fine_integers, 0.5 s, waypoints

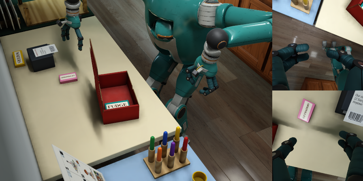R 507 -239 156, 15 1 -99, 0 -100 -1, 99, tips 0 -59 146, 12 57 147, -12 58 147. L 385 418 211, 6 -14 -99, 0 -99 14, 36, tips 0 27 130, 12 -26 131, -12 -26 130. Base. Camera 1202 922 1039, -52 -53 -67, -72 69 1
50679,-23947,15648,-31277,-18,-2328,9950,0,-5911,14574,1152,5741,14673,-1152,5756,14682,38485,41819,21120,29996,21,903,3583,0,2716,12954,1152,-2558,13093,-1151,-2596,13049,0,0,0

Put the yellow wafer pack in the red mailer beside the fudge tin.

50731,-23906,15620,-31276,-19,-2330,9987,0,-5936,14569,1151,5778,14668,-1151,5754,14647,38524,41868,21085,29997,20,887,3608,0,2736,12958,1152,-2585,13103,-1151,-2591,13126,476,-5817,822
